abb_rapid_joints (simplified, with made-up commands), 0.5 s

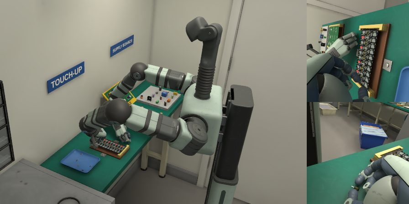R joints 102 2 -9 75 -65 -58 -53, 376 -143 0, -56 -17 -81, -28 96 -1, 4, tips 14 27 91, 15 52 92, 5 36 62, -8 34 56. L joints 119 19 34 95 -2 -32 -129, 503 35 77, 36 -17 -92, 56 83 6, 4, tips 14 -27 90, 15 -52 92, 6 -36 62, -8 -34 55. Torso joints 689. Base. Camera 89 1257 1049, 11 -86 -49, -98 -18 8
T_ROB_R: MoveAbsJ [102.3,2.0,-8.8,74.9,-64.9,-57.5,-52.8], v10, fine, tool0;
T_ROB_R: g_MoveTo 4.0;
T_ROB_R: Set_thumb [14.3,27.3,90.5];
T_ROB_R: Set_index [14.8,51.7,91.9];
T_ROB_R: Set_middle [5.4,36.0,61.9];
T_ROB_R: Set_ring [-8.2,33.6,55.6];
T_ROB_L: MoveAbsJ [118.9,19.1,33.9,94.8,-1.5,-32.0,-128.9], v10, fine, tool0;
T_ROB_L: g_MoveTo 4.3;
T_ROB_L: Set_thumb [14.4,-27.1,90.4];
T_ROB_L: Set_index [15.2,-51.8,91.7];
T_ROB_L: Set_middle [5.7,-36.2,61.8];
T_ROB_L: Set_ring [-8.5,-33.7,55.4];
Set_torso [688.7];
Set_base [0.0,0.0,0.0];

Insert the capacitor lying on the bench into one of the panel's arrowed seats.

T_ROB_R: MoveAbsJ [102.4,2.6,-8.9,74.6,-65.2,-58.2,-52.7], v10, fine, tool0;
T_ROB_R: g_MoveTo 4.2;
T_ROB_R: Set_thumb [14.4,27.0,90.4];
T_ROB_R: Set_index [14.8,51.1,91.8];
T_ROB_R: Set_middle [5.3,35.4,61.3];
T_ROB_R: Set_ring [-8.2,33.6,55.7];
T_ROB_L: g_MoveTo 4.8;
T_ROB_L: Set_thumb [14.4,-27.2,90.4];
T_ROB_L: Set_index [15.7,-51.1,91.7];
T_ROB_L: Set_middle [5.7,-36.2,62.0];
T_ROB_L: Set_ring [-8.4,-33.7,55.4];
Set_base [-0.1,0.0,0.0];
